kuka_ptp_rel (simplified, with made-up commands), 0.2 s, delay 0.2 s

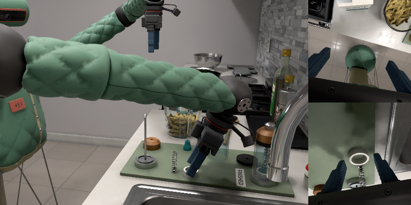R joints 117 39 -124 87 -53 95 -142, 794 -274 947, -42 0 -91, 0 -100 0, 54. L joints 130 45 -99 112 -57 98 -113, 622 160 1205, 0 0 -100, 0 -100 0, 110. Torso joints 523. Camera 804 -964 1311, -15 95 -28, 99 16 1

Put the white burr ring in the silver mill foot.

; hold
